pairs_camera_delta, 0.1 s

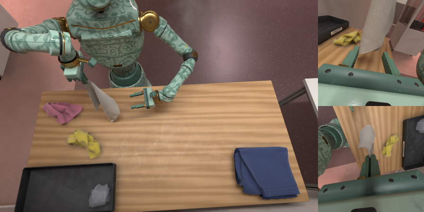R -318 -109 762, 1 44 90, 6 90 -44, 2. L -150 -26 1012, -98 20 8, -16 -92 35, 60. Base. Camera 1108, 0 -36 -93

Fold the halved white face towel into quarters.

R: position x=+0 y=+0 z=+0 rotation rx=+0.1 ry=+0.0 rz=+0.0 grip=-1 | base forward=+0 left=+0 turn_left=+0.0
